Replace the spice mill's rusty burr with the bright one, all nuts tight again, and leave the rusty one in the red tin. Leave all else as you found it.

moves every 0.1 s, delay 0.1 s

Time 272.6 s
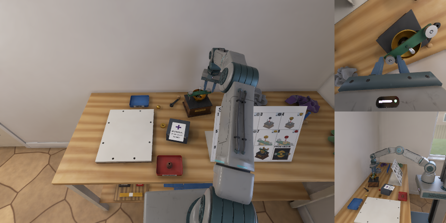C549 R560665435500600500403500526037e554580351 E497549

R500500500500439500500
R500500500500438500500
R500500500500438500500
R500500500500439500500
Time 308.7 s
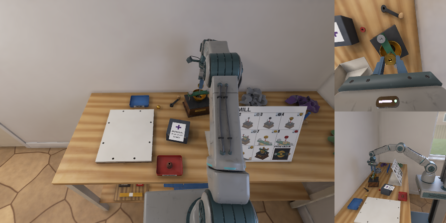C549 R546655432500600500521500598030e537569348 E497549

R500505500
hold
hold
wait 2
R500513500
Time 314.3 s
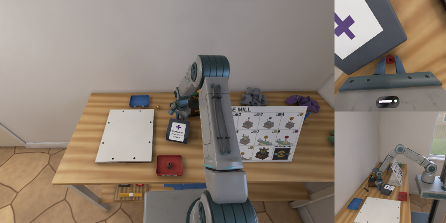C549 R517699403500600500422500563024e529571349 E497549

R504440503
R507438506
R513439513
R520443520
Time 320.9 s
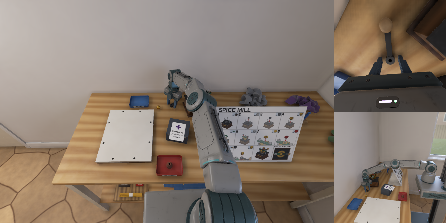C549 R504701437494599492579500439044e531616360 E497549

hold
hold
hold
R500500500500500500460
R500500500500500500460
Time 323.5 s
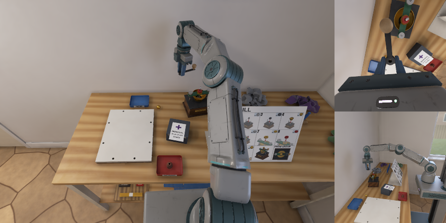C549 R519635436497600499543500410025e542574350 E497549

R561528494500513498500e537499491
R545537495500511498500
R530538496501509498500
R514527498500506498500
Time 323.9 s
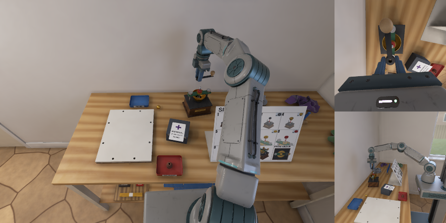C549 R543644433499600499526500404025e556572346 E497549

hold
R500500500
hold
hold
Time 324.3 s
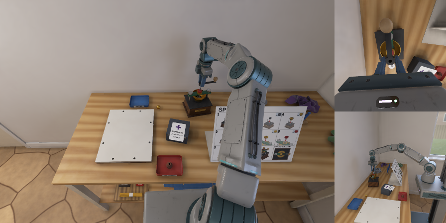C549 R546651432500600499521499402025e558573347 E497549

hold
R500505500501500501500
R500511500
R500514500
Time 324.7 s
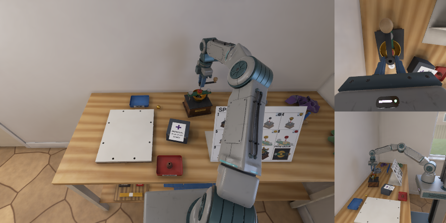C549 R546653432499600500521500402025e559573347 E497549

R500511500
R500506500
hold
hold
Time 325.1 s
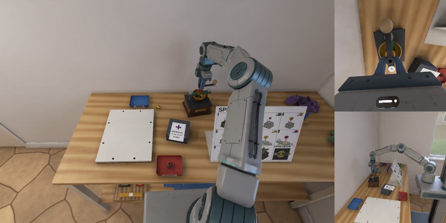C549 R546656432499600500521500402025e559575347 E497549

hold
R500507500
R500514500
R500516500
R500510501
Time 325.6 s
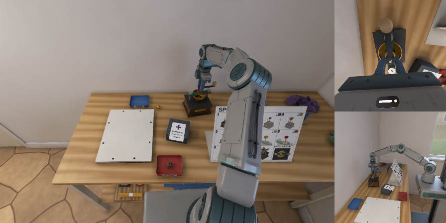C549 R546660432499600500521500402025e560576348 E497549

R500504501
hold
hold
R500501501500500500519
hold
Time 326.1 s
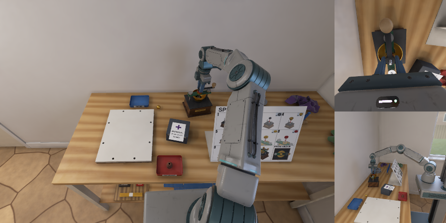C549 R546662432499600500521500402025e560577348 E497549

R500501500
hold
hold
hold
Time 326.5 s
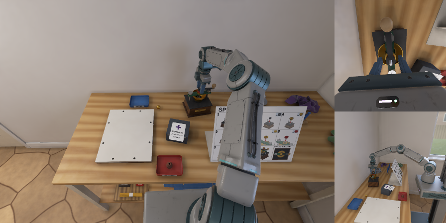C549 R546662432499600500521500402044e559578348 E497549

R500477500
R496457499500499500500
R478459500500496500500
R456484499500492500500
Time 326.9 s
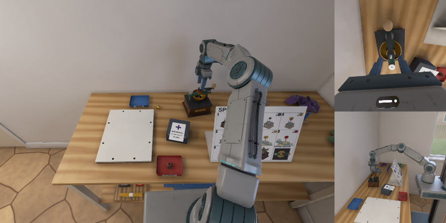C549 R545651432499600500522500402044e559574347 E497549

R442510501500490500500
R440526501500490500500
R441536500500491500500
R441539501500491500500e472524515
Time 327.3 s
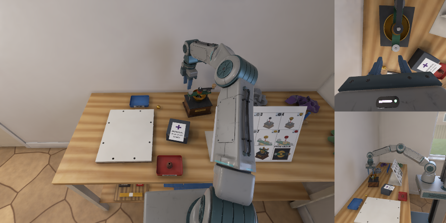C549 R523656433499600500535500406044e549574349 E497549

R441539500500490500500
R442539501500490500500
R443541501500490500500
R446543501501490500500
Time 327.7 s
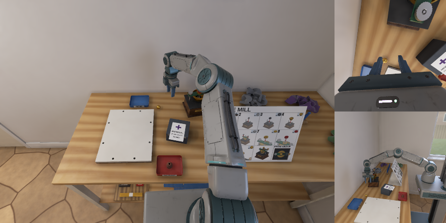C549 R499672433500600499547500412044e536585355 E497549

R456543500501491500500
R467538500501493500500
R482525501
hold
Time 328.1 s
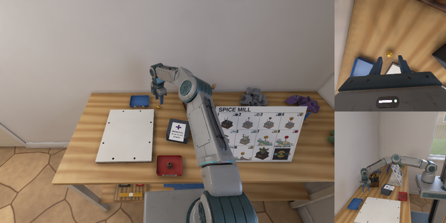C549 R483688432500600500557500418044e523599358 E497549

hold
R501499499
hold
hold
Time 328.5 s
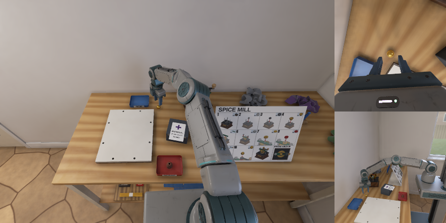C549 R482689432500600500557500418044e521601359 E497549

R501515500
R500530500
R500534500499499500500
R500522500
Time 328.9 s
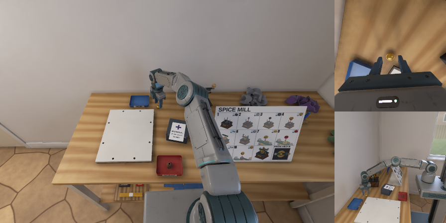C549 R482697432500600500557500418044e521605359 E497549

R500510500
R500503500
hold
hold
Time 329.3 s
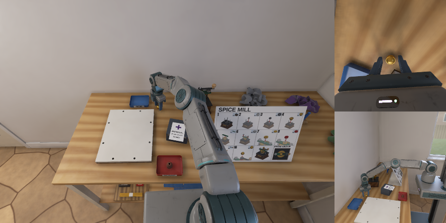C549 R482701432500600500558500418044e520610359 E497549

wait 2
R500500500500500500460
R500500500500500500460
R500500500500500500460
R500500500500500500490
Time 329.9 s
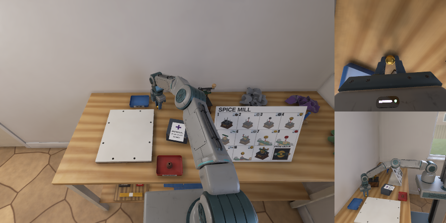C549 R482701432500600500558500418024e520610359 E497549

R500500500500500500490
R500500500500500500490
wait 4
R500494500
R501485500
R504467500500496500500
R510452499500492500500
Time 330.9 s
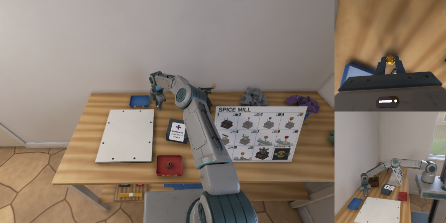C549 R482699432500600500558500418024e520608359 E497549

R520444499500488500500e525460495
R530444499500487500500
R541449500500487500500
R548455500500488500500
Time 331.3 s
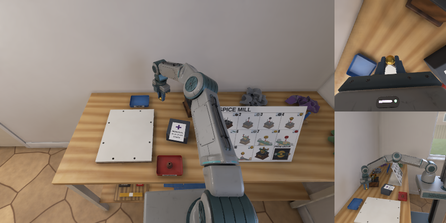C549 R489678432500600500569500427024e529593357 E497549

R553462499500488500500
R556467499499487500500
R558470499499487500500
R559472500500487500500
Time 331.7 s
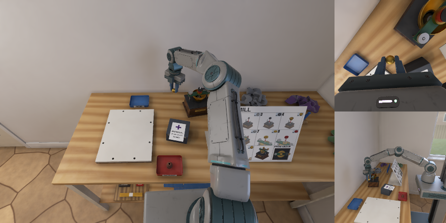C549 R510662432500600500581500441024e543580353 E497549

R560474499500488500500
R559476500500488500500
R554486500500489500500
R545497500500491500500e524505495
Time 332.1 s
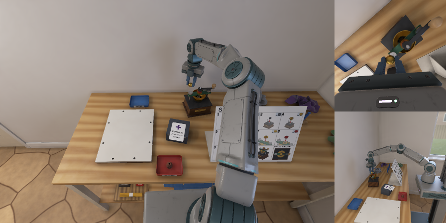C549 R534651432500600500590500456024e556575348 E497549

R527503500499494500500
hold
hold
hold
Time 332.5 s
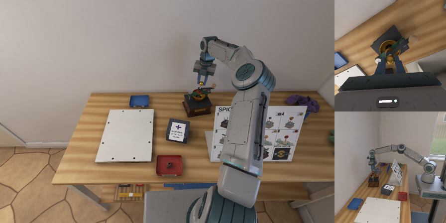C549 R546651432499600499593501464024e563577347 E497549

hold
R500507499501501500500
R499514499
R500517499
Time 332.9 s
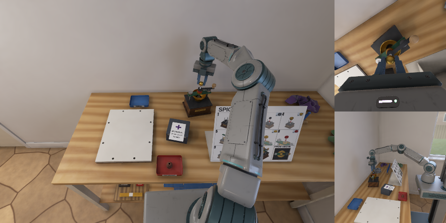C549 R546651432500600500593500464024e563577347 E497549

R500514500
R500509499
hold
hold
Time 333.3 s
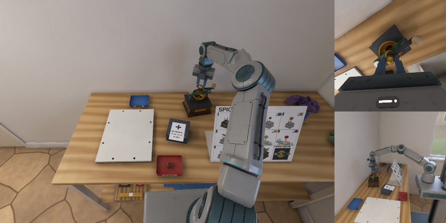C549 R546656432500600500593500464024e563578347 E497549

R499503500500524500500
R499503500500549500500
R499502500499563500500
R499502500499564501500
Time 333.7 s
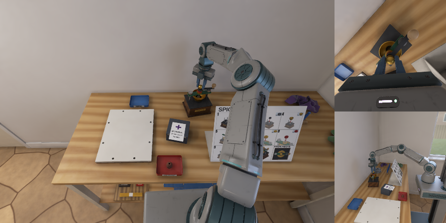C549 R546656433500600501577500437024e562577347 E497549

R499502500500564501500
R499502500500564500500
R499502500500564500500e491495501
R499502500500564500500
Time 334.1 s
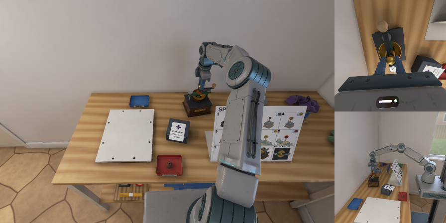C549 R546656432500600500500500400024e557574348 E497549

R499502501500564501500
R499502501500564501500
R499502501500564500500
R499501501499564500500
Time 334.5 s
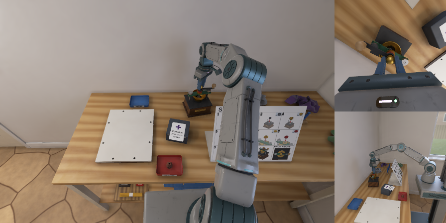C549 R546657432500600500423500437024e553572348 E497549

R499501502500564501500
R500501502500564501500
R500501501500564500500
R500501500500564500500
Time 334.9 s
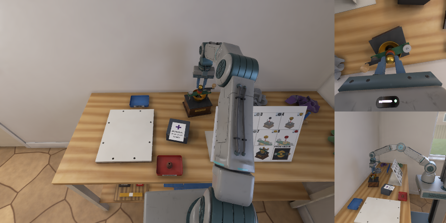C549 R546657432500600500402500520023e547570348 E497549

R500501500500564500500e490499501
R500501500500563500500
R499501500500563501500
R499501500500564501500
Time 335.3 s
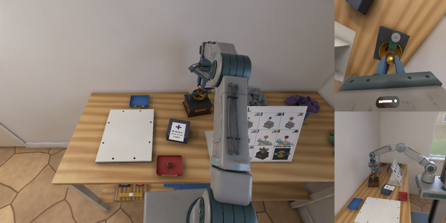C549 R546657432500600500454500589023e543570348 E497549

R499501501500564501500
R500500501500559500500
R500500501500538500500
R500500501500516500514
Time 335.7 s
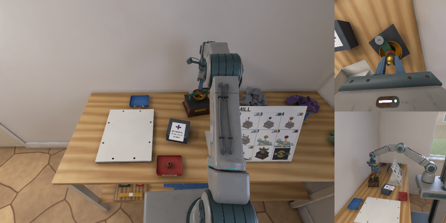C549 R546657432500600500538500593023e537570349 E497549

hold
hold
hold
R500500500500496500500
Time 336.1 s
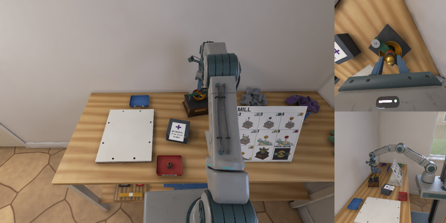C549 R546657432500600500551500586037e536570349 E497549

R500500500500476500500
R500500500500454500500
R500500500500441500500
R500500500500439500500
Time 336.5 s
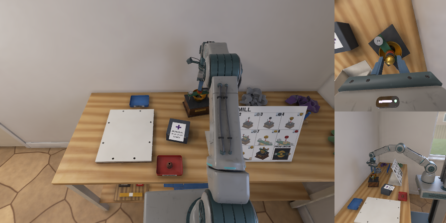C549 R546657432500600500522500598037e538570349 E497549

R500500499500439500500
R500500499500439500500
R500500500501439500500
R500500500501439500500e517501499
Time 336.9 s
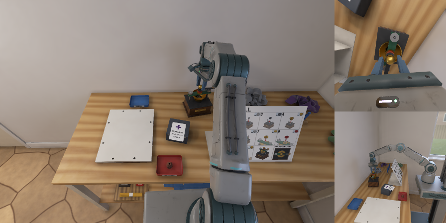C549 R546657432500600500440500580037e543570348 E497549

R500499500500439500500
R501499500500439500500
R500500500500439499500
R500501500500439499500
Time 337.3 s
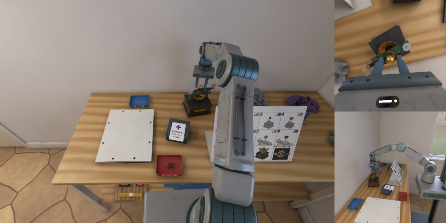C549 R546657432500600500400500508037e549571348 E497549

R500501500500439500500
R500500500500439500500
R500500500500438500500
R500500499500438500500
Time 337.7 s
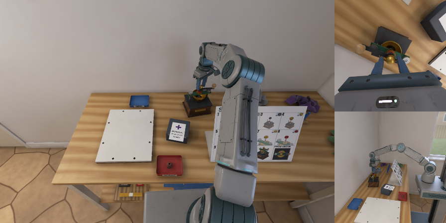C549 R546657432500600500429500430037e553572347 E497549

R500500500500439500500
R500500500501439500500
R499500500501439500500e514507500
R500500500500439500500
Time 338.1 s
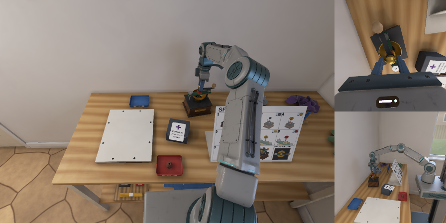C549 R546657432500600500507500400037e557574347 E497549

R501500500500439500500
R500500500500443500500
R499500499500463500500
R500500500500485500500
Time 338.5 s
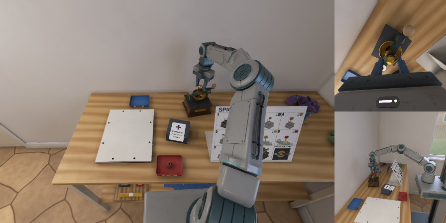C549 R546657432500600500579500438037e562577347 E497549

hold
hold
R500500500501500500463
hold
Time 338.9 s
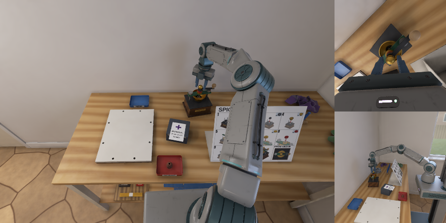C549 R546657432500600500586500449037e563578347 E497549

R500500500500500500500
hold
R500500500500504500500
R500500500500524500500
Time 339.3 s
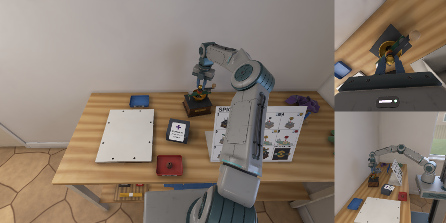C549 R546657432500600500586500450023e563578347 E497549

R500500500500547500500
R500500500500561500500
R500500500500563500500
R499500500500563500500
